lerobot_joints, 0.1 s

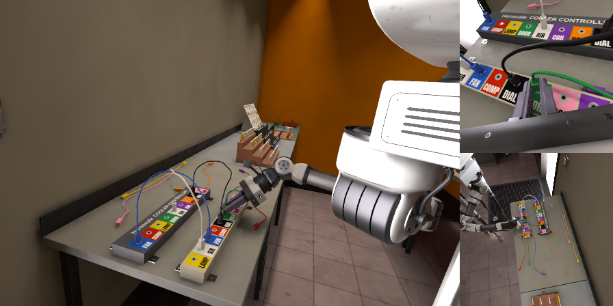R joints 98 71 -95 121 106 -55 -47, 660 -77 61, 40 68 -61, 87 -50 1, 12. Torso joints 662. Base. Camera 138 413 449, 71 -65 -27, -66 -75 8
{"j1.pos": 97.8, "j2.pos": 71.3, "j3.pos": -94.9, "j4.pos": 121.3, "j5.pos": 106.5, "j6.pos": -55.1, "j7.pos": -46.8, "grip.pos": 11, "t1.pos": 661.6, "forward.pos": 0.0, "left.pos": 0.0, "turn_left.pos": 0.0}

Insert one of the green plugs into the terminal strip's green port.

{"j1.pos": 97.5, "j2.pos": 71.0, "j3.pos": -96.5, "j4.pos": 120.6, "j5.pos": 105.4, "j6.pos": -54.4, "j7.pos": -47.3, "grip.pos": 2, "t1.pos": 662.5, "forward.pos": 0.0, "left.pos": 0.0, "turn_left.pos": 0.0}
